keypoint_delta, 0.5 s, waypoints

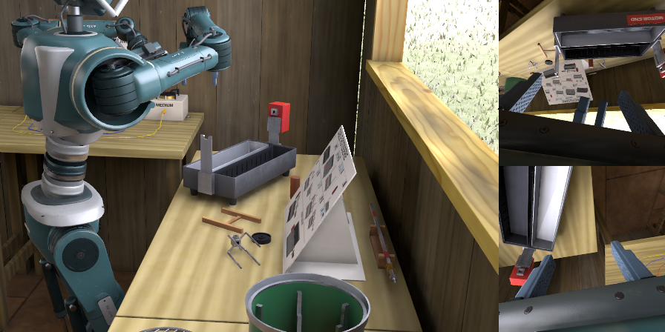R -145 372 1974, 0 94 33, -100 0 0, 82. L -261 377 2017, 61 68 -40, 68 -20 71, 110. Base. Camera 705, 1 31 95, 100 -2 0

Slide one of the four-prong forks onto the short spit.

R500500500500500501500500501 L500500500 B492481516
